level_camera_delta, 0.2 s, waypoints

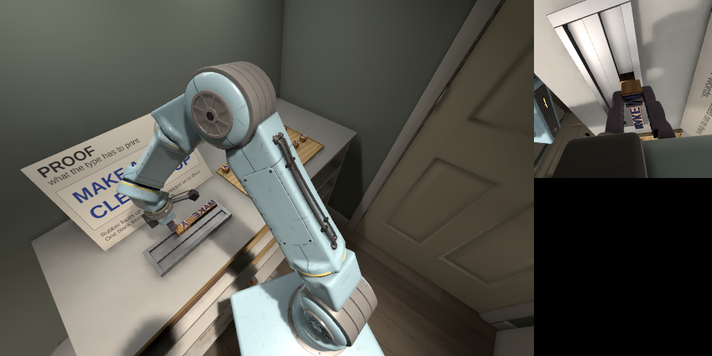R -282 564 306, 1 100 0, -72 0 69, 25. Head -18 49. Camera 645, 0 75 66, 100 0 0

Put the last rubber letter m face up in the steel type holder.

R495501486499496500475
